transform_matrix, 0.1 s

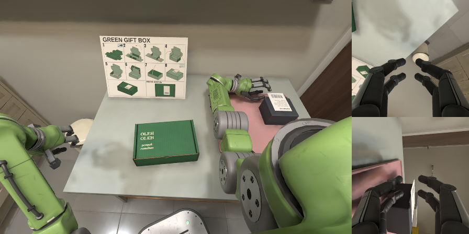R 471 -665 82, -41 -90 -17, -7 -16 98, 32, tips 18 -23 147, 18 25 146, -18 24 147, -18 -24 146. L 500 220 140, 44 -6 -89, -18 97 -15, 20, tips 19 18 147, 18 -18 146, -18 -18 146, -18 18 147. Base. Head -23 53. Camera 102 -30 640, 56 -24 -80, -39 -92 0
right matrix: 0.911 -0.074 -0.406 0.471 -0.413 -0.156 -0.897 -0.665 0.003 0.985 -0.173 0.082; gripper: 0.032; thumb: 0.018 -0.023 0.147; index: 0.018 0.025 0.146; middle: -0.018 0.024 0.147; ring: -0.018 -0.024 0.146
left matrix: -0.878 -0.182 0.443 0.500 -0.231 0.971 -0.059 0.220 -0.419 -0.154 -0.895 0.140; gripper: 0.020; thumb: 0.019 0.018 0.147; index: 0.018 -0.018 0.146; middle: -0.018 -0.018 0.146; ring: -0.018 0.018 0.147
base: 0.000 0.000 0.000
head: -0.401 0.921

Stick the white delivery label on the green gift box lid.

right matrix: 0.911 -0.074 -0.405 0.459 -0.412 -0.156 -0.898 -0.683 0.003 0.985 -0.173 0.081; gripper: 0.024; thumb: 0.018 -0.018 0.147; index: 0.018 0.021 0.146; middle: -0.018 0.019 0.147; ring: -0.018 -0.020 0.146
left thumb: 0.019 0.017 0.147; middle: -0.018 -0.017 0.147
